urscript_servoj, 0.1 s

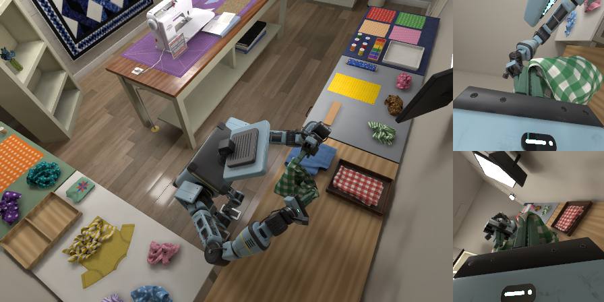R joints 137 39 -69 84 -54 41 20, 595 -71 553, 40 91 -9, 68 -36 -64, 2. L joints 119 20 -27 79 125 -80 -113, 480 51 561, -20 -97 -13, -1 13 -99, 3. Torso joints 373. Base. Camera 568 -606 1576, -33 46 -82, 87 49 -8
servoj([2.3954, 0.6826, -1.1996, 1.4656, -0.9461, 0.7133, 0.3574]) # right
rq_move(251) # right
servoj([2.0706, 0.3450, -0.4776, 1.3773, 2.1737, -1.3982, -1.9693]) # left
rq_move(249) # left
set_torso([0.373])
set_base([0.000, 0.000, 0.0000])

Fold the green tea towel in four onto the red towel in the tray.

servoj([2.5068, 0.6832, -1.2763, 1.4428, -0.9618, 0.7041, 0.5873]) # right
rq_move(252) # right
servoj([2.0718, 0.3447, -0.4774, 1.3767, 2.1737, -1.3982, -1.9691]) # left
rq_move(246) # left
